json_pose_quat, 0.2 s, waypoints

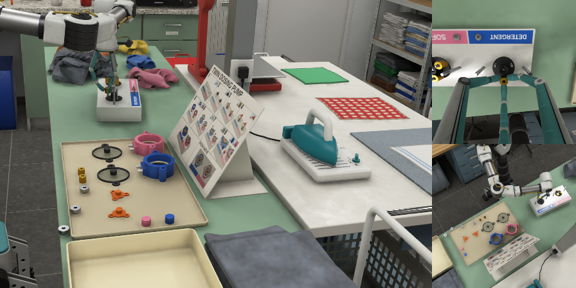R 541 -28 105, 0 0 -100, -70 -71 0, 16, tips 0 -15 199, 13 6 200, -12 7 199. Base. Camera 61 -1924 752, 41 82 -40, 91 -42 7
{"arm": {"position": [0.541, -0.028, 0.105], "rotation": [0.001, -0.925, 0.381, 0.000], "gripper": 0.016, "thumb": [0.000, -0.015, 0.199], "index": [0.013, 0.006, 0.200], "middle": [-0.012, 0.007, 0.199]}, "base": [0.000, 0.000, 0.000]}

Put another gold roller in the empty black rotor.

{"arm": {"position": [0.541, -0.029, 0.101], "gripper": 0.001, "thumb": [0.000, -0.011, 0.198], "index": [0.008, 0.003, 0.198], "middle": [-0.008, 0.004, 0.198]}}
